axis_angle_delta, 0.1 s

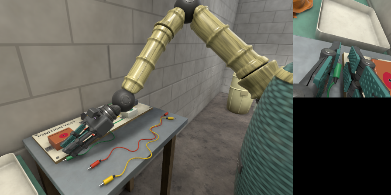R 698 150 891, 42 74 -53, 90 -41 14, 17. Camera 316 400 1221, 39 -85 -36, -91 -42 2

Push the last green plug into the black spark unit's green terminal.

position: -0.4 0.2 -0.4; rotation: -0.41 -0.91 0.00 8.2; gripper: 1.3
